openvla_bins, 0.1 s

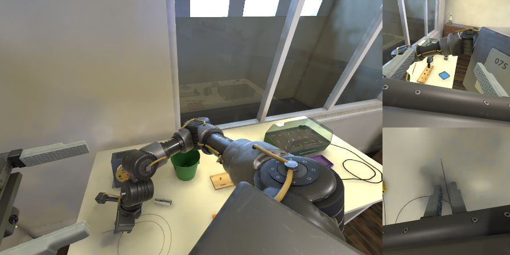R -256 343 546, -48 77 43, -24 -58 77, 16. L -146 70 200, 90 -21 39, 43 63 -64, 110. Base. Camera 623, 0 -80 -60

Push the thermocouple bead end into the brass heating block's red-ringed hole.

127 129 129 128 128 128 37 128 128 128 128 128 128 255 128 128 128
